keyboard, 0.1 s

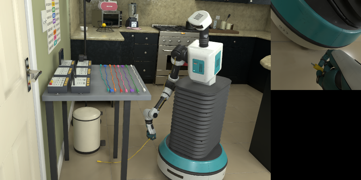R 166 1099 1841, -40 90 15, 75 42 -51, 0, tips 11 60 112, 16 81 108, 6 45 74, -10 40 65, -21 39 58. Base. Camera 1338, 2 34 94, 100 -6 0

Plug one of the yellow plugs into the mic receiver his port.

> r10
